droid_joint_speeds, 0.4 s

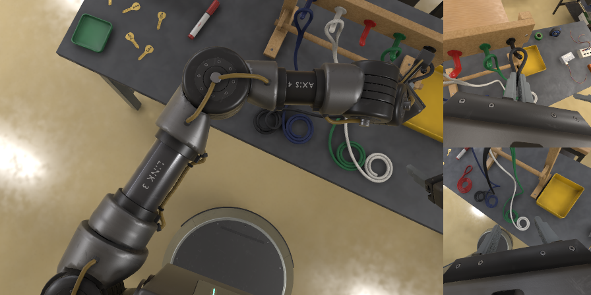R joints 103 59 -107 128 -54 -12 -65, 499 -266 1163, 39 33 -86, 65 -76 0, 70. L joints 94 -7 -92 73 -59 -23 -50, 632 -157 1201, 53 -38 -76, -58 -82 0, 6. Torso joints 915. Camera 276 108 2081, 12 5 -99, 34 -94 -1

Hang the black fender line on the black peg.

[0.00, -0.01, 0.00, 0.00, 0.00, 0.00, 0.00, 0.36, -0.08, -0.02, -0.07, -0.12, 0.13, 0.01, -0.12, 0.72, 0.000]
